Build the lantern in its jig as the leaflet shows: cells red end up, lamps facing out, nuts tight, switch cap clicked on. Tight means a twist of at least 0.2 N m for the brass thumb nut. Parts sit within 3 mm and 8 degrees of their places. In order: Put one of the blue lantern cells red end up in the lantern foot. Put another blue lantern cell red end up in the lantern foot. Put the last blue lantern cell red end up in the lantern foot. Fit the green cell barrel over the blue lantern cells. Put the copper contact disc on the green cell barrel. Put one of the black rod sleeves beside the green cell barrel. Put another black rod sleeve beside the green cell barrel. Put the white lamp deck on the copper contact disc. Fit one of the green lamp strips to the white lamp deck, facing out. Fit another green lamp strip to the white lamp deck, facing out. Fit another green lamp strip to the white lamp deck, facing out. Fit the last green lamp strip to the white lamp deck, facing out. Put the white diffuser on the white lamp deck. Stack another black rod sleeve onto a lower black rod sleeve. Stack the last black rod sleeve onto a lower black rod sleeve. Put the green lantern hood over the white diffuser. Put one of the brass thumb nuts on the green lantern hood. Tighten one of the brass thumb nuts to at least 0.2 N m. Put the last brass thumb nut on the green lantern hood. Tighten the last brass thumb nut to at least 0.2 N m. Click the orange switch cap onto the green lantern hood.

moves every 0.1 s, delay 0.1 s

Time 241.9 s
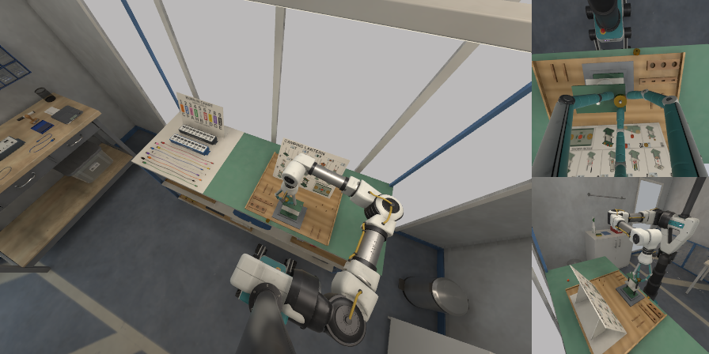C562 R522733341500600500447500585025t500481699i516509699m484510699e600659300

hold
Rt500505498i492495497m507495497
Rt500508498i489494496m510494496
Rt500505498i491495497m507495497
Rt500506498i490494496m509495497
Rt500508497i488493495m511494496
Rt500509498i487492495m512493496
Ri486492495
Rt500509497m513492495
R499499499500504500500
R499499499500522500500t500510497i485491495m514492495
R498499499500544500500
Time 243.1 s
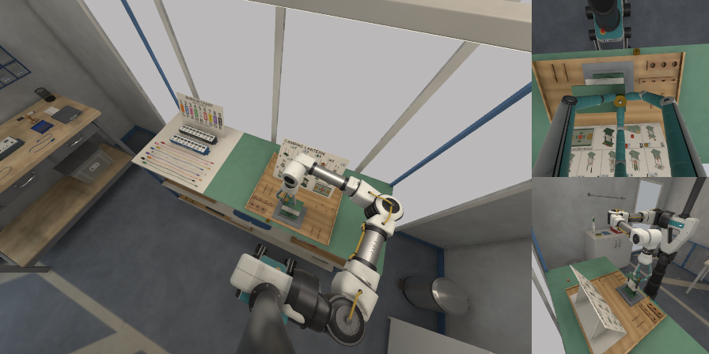C562 R522733341500600500449500586020t500484698i514508699m487509698e600659300

R498499499500560499500m513491495
R498499499500567499500t500508498i487493495m510491496
R498499499500569500500
R498499499500570500500e502499499
R498499499500570500500t500509497i486493495m511491495
